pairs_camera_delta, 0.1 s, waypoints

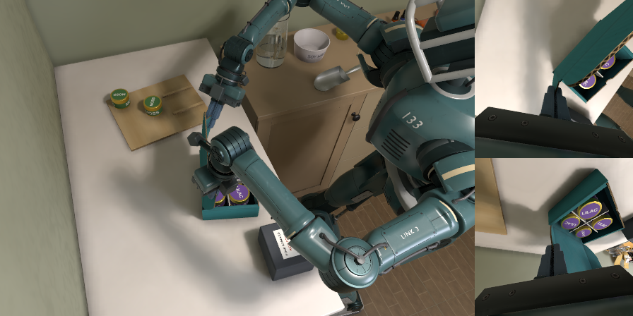R -76 -97 1074, -38 86 33, 87 46 -20, 3. L -58 81 921, -21 50 84, 81 -39 44, 2. Base. Camera 961, 4 -59 -80

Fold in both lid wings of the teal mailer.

R: position x=+11 y=+6 z=+1 rotation rx=-1.9 ry=+6.2 rz=+11.2 grip=+2 | L: position x=+10 y=-3 z=+6 rotation rx=+2.2 ry=-9.8 rz=-8.5 grip=+1 | base forward=+0 left=+0 turn_left=+0.0
